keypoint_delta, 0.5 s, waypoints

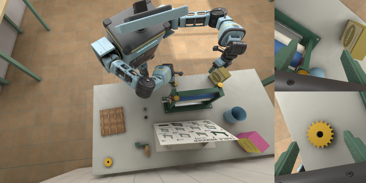R 287 1028 510, 42 91 -4, -7 -1 -100, 82. L 514 797 484, 1 100 0, 88 -1 47, 80. Base. Camera 1962, -2 93 38, 100 2 0

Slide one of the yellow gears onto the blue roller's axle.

R519541499498501503499502502 L500500500500500500500500500 B500500500
